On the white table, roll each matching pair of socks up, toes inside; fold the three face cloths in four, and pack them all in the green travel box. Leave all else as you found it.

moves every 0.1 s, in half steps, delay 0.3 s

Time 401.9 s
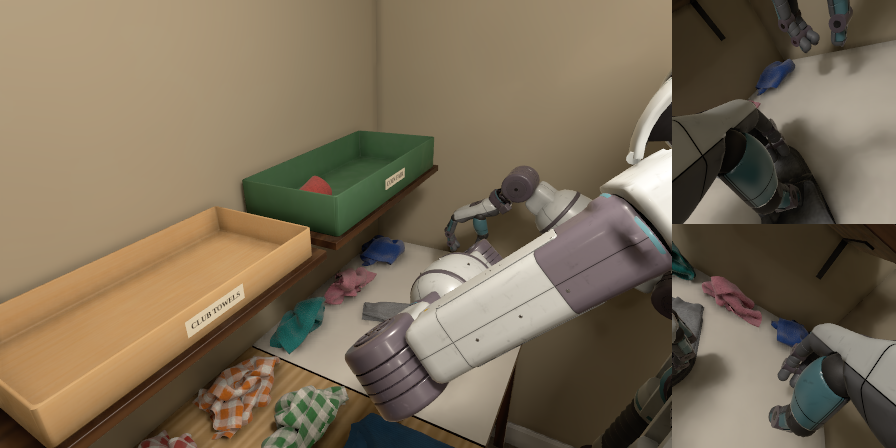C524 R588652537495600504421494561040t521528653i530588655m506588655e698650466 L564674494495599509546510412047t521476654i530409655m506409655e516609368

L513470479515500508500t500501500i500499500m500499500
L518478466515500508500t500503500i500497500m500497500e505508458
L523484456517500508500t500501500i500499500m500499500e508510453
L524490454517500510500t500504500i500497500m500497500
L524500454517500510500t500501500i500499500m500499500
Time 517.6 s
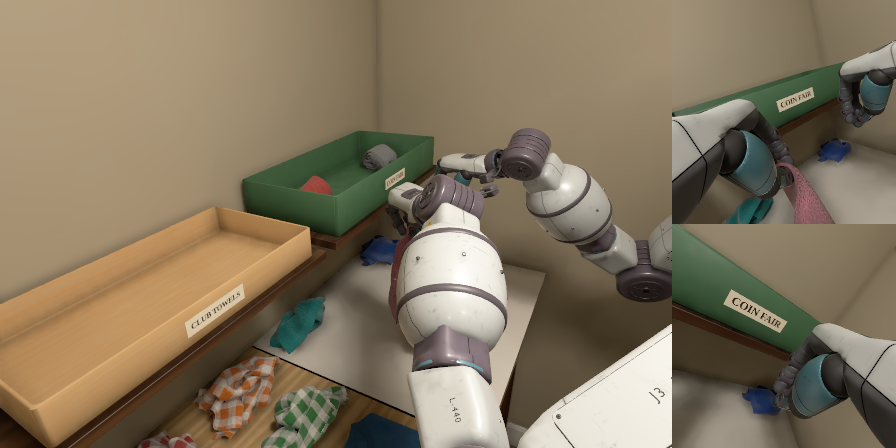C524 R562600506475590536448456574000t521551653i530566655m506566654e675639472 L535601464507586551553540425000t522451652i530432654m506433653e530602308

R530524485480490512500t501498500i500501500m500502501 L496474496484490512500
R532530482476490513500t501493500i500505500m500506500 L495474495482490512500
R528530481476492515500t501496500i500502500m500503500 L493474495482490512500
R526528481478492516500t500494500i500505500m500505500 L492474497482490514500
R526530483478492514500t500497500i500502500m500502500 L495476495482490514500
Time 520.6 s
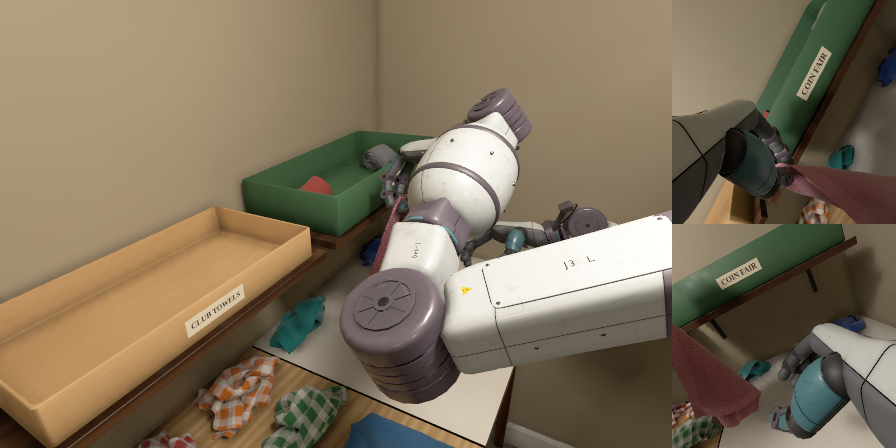C524 R578631476426553459449494586040t521528653i530589654m505589654e724649422 L528583457453588490558523422000t522451652i530433654m506433653e516579347

R500498498
hold
hold
hold
hold
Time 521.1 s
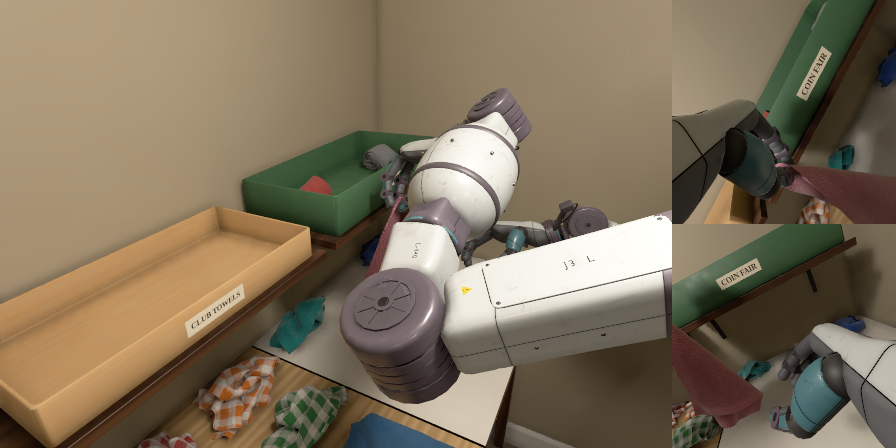C524 R578630476426553459449494586040t521528653i530589654m505589654e724649422 L528583457453588490558523422000t522451652i530433654m506433653e516579347

hold
hold
hold
hold
hold
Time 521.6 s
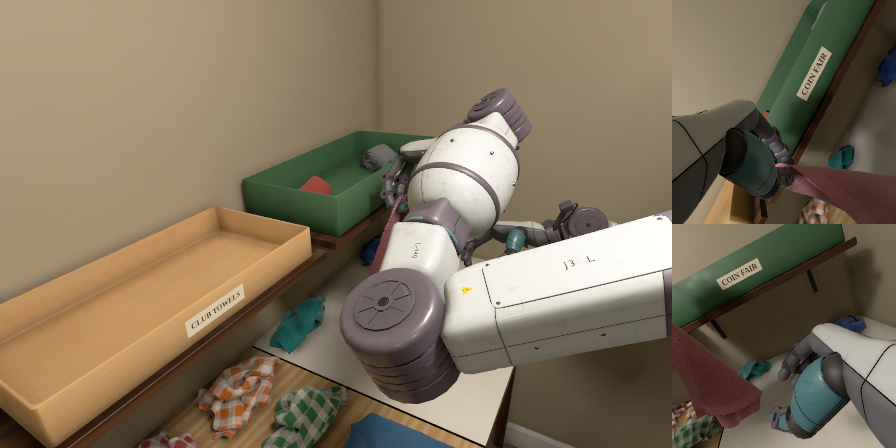C524 R578630476426553459449494586040t521528653i530589654m505589654e724649422 L528583457453588490558523422000t522451652i530433654m506433653e516579347

hold
hold
hold
hold
hold
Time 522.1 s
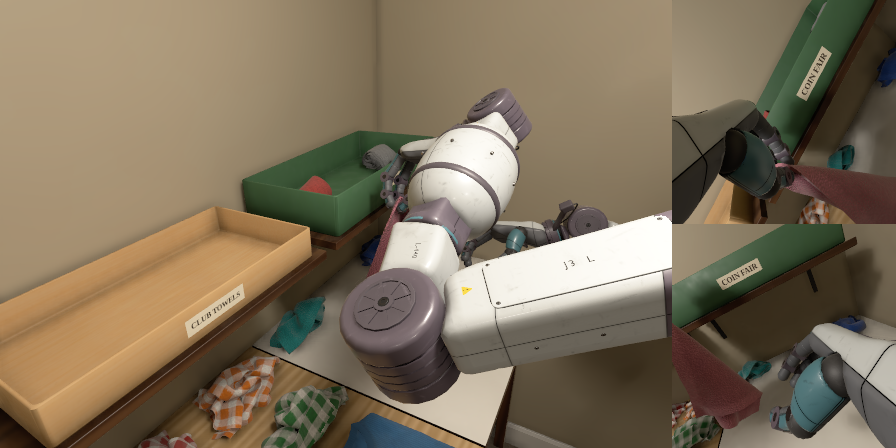C524 R578630476426553459449494586040t521528653i530589654m505589654e724649422 L528583457453588490558523422000t522451652i530433654m506433653e516579347

hold
R496500502 L500500498500504500500
R492500501498498502500 L502500496500510500500
R486502502498496502500 L503500492500518500500
R482502502498496502500 L503500492500522500500
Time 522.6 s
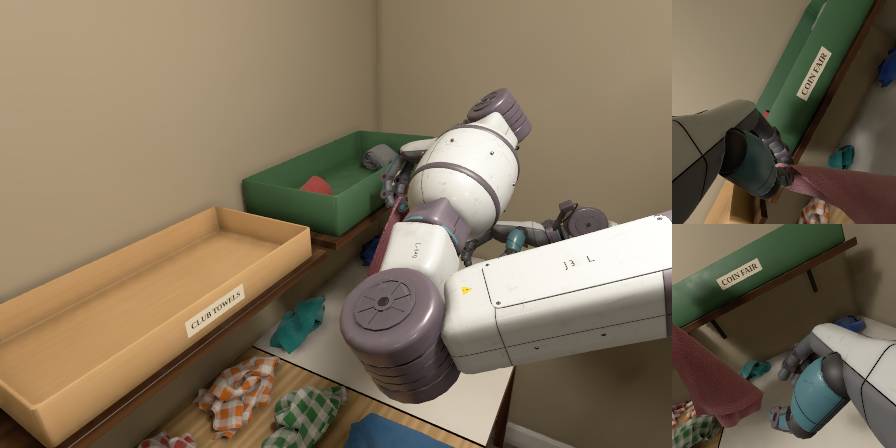C524 R578630476426553459449494586040t521528653i530589654m505589654e724649422 L528583457453588490558523422000t522451652i530432654m506433653e516579347

R478502501498496502500 L503498490500524500500
R478500501498496502500 L505500491500524500500e494490453
R478502501498494500500 L503500490500524500500
R480502502498494500500 L503500490500526500500
R480500502498496502500 L503500490500526498500
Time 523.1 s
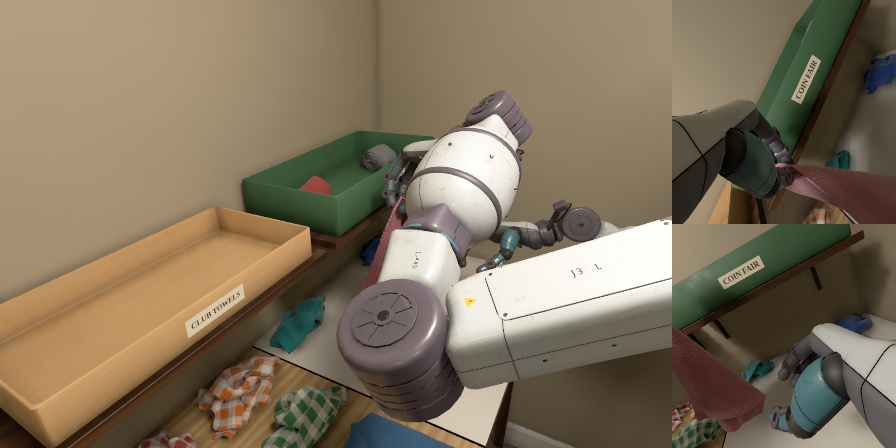C524 R574631476426551456446495584041t521528653i530589654m505589654e721650426 L529582456451587498545523413000t522451652i530432654m506433653e514578338

R479500504498496502500 L503500490500526498500
R478502501498496502500 L503500490500526498500
R478500501498496502500 L503500490500528500500
R478502501498496502500 L503500490500528500500
R478502501498494502500 L503498490500528500500
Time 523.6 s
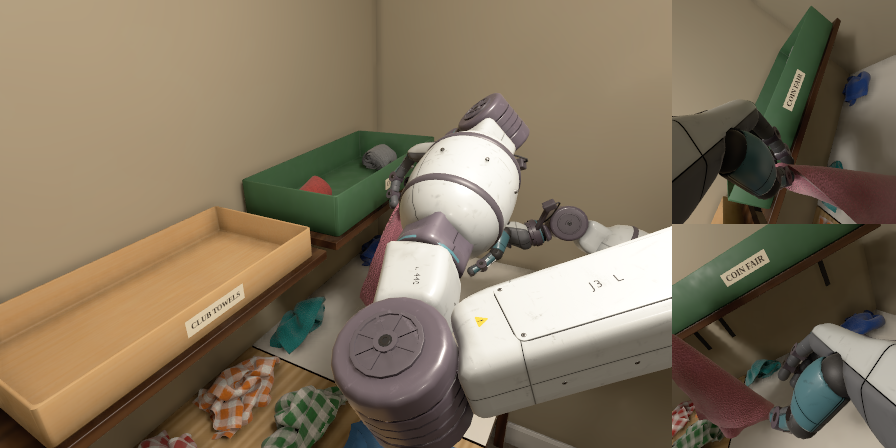C524 R569631477428550452443496582041t521528653i530589654m505589654e717650431 L530582454452587508525522406000t522451652i530432654m506433653e513576325

R478502501498494502500 L503498490500526498500
R479500504498496502500 L501500490500526498500
R479502504498496500500 L503502492500528498500
R480500502498496502500 L501500490500528500500
R478502501498496502500 L501500490500528500500e501478456
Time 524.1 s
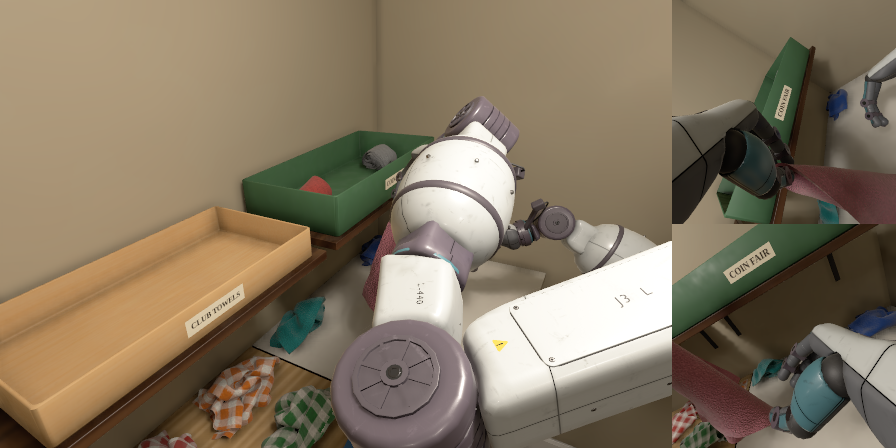C524 R563631477429548448439497579041t521528653i530589654m505589654e713650436 L531582452455587519502522403000t522451652i530432654m506433653e514573314

R480502502498496502500 L501500490500528498500e501476460
R478500501498494502500 L503500492500526498500e502478464
R480502502 L503500492500526498500
R477500503498496500500 L503498492500528500500
R480502502498496500500 L501500490500528500500
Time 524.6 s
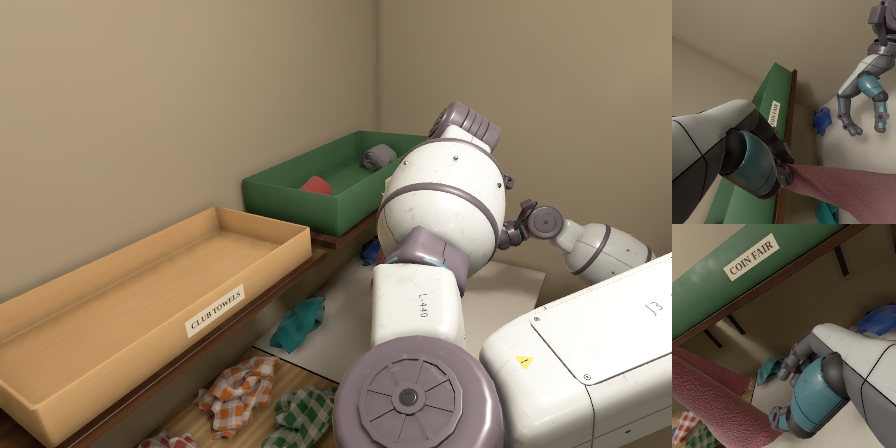C524 R558631477431546444436498577041t521528653i530589654m506589654e708650440 L532582450461587529479522405000t523451652i530432654m506433653e514568304

R478502501498494502500 L501500490500526500500
R480502502498494502500 L501500492500526498500
R477502503498496502500 L501500492500528498500
R479500504498496502500 L501500492500526498500
R478502501498496502500 L503500492498526500500
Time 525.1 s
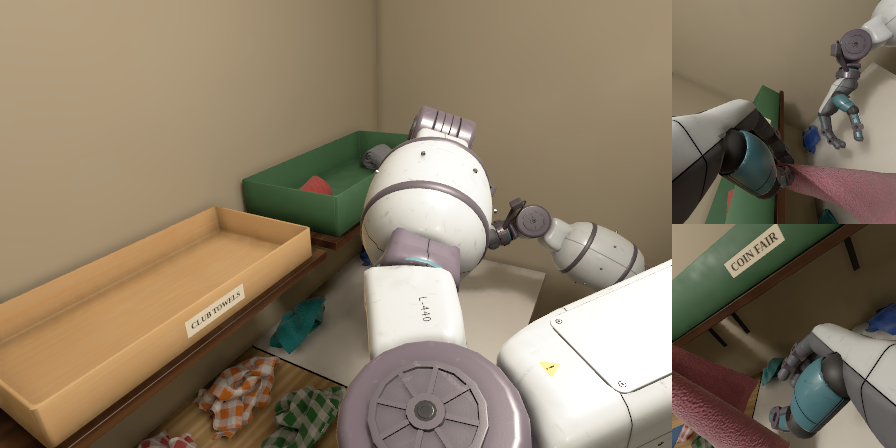C524 R553632477433544440433499574041t521528653i530589654m506589654e704650444 L533582448468587537457522412000t523451652i530432654m506433653e515564298

R478500501498496502500 L503500492498526500500
R478500501498496502500 L501498494500526500500
R480502502498494500500 L501500492500526498500
R480502502498494502500 L501500492500524500500
R480500502498496502500 L503500494498524500500
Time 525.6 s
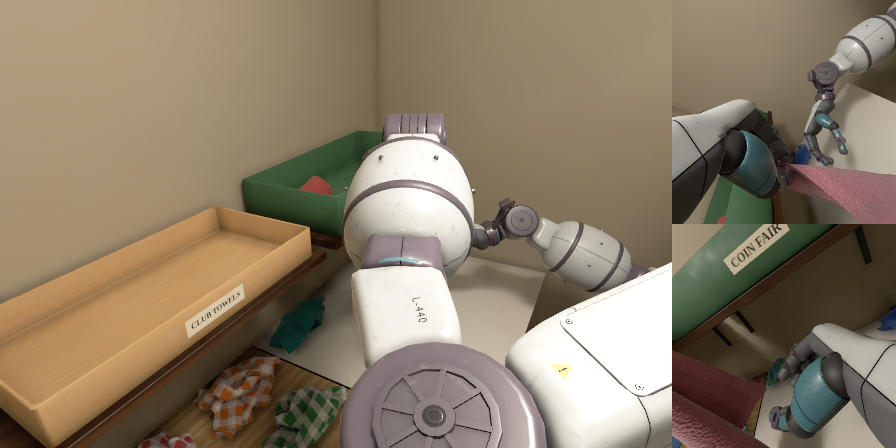C524 R547632478435542437430499572041t521528653i530589654m506589654e699649448 L534582447478587543438522424000t523451652i530432654m506433653e515563296

R484504502 L503502494498520500500
R486500502498498500500 L502500496500514500500
L500500498500506500500
hold
hold
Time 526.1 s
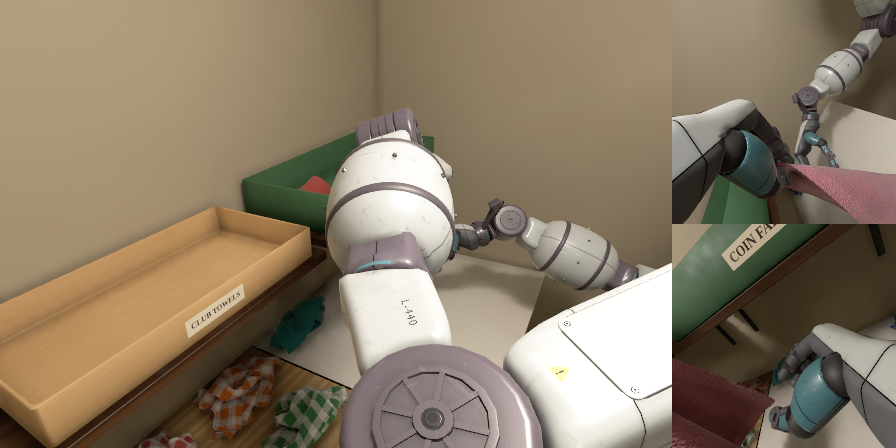C524 R543632479437541434428500569041t521528653i530589654m506589654e694649451 L534582445487587547425522438000t523451652i530432654m506433653e515564297

hold
hold
hold
hold
hold
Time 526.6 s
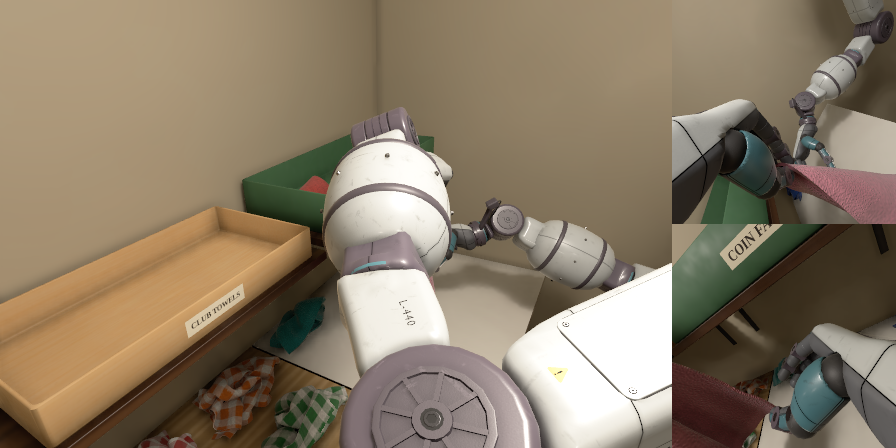C524 R542632479437540433427501569041t521528653i530589654m506589654e694649451 L534582445488587547424522439000t523451652i530432654m506433653e515564297

hold
hold
hold
hold
hold
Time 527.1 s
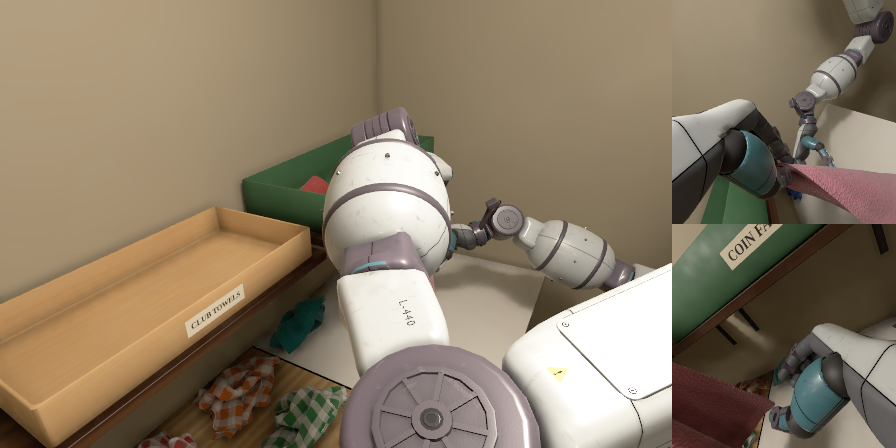C524 R542632479437540433427501569041t521528653i530589654m506589654e694649451 L534582445488587547424522439000t523451652i530432654m506433653e515564297

hold
hold
hold
hold
hold
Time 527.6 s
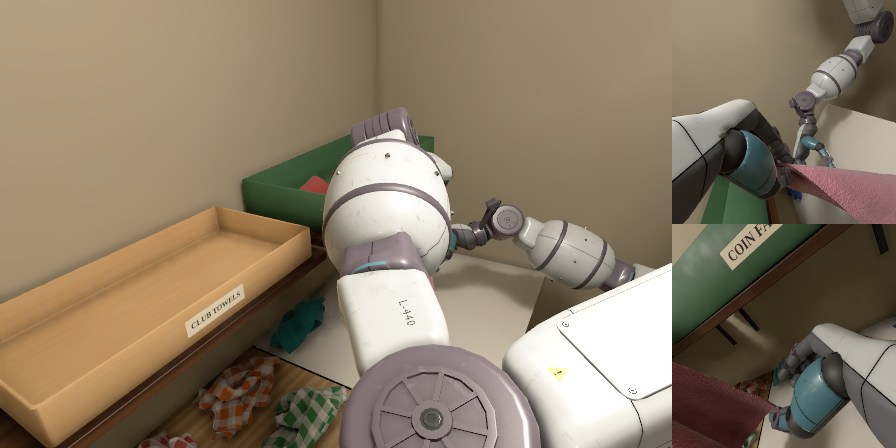C524 R542632479437540433427501569041t521528653i530589654m506589654e694649451 L534582445488587547424522439000t523451652i530432654m506433653e515564297

hold
hold
hold
hold
hold
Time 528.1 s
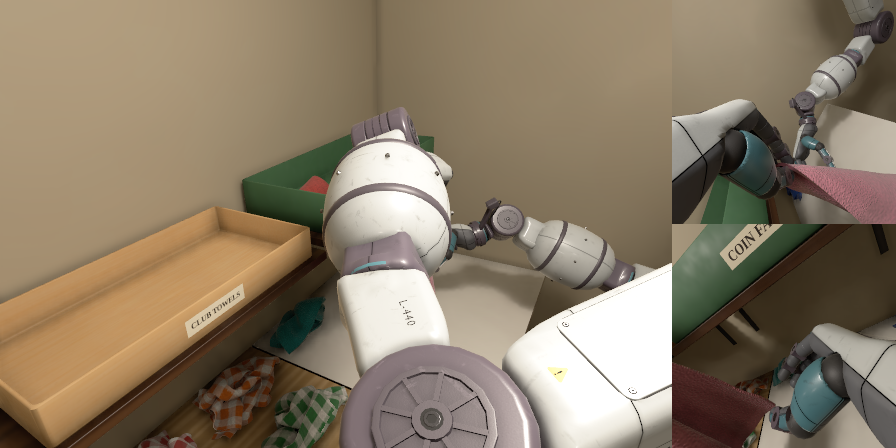C524 R542632479437540433427501569041t521528653i530589654m506589654e694649451 L534582445488587547424522439000t523451652i530432654m506433653e515564297

hold
hold
hold
hold
hold
hold
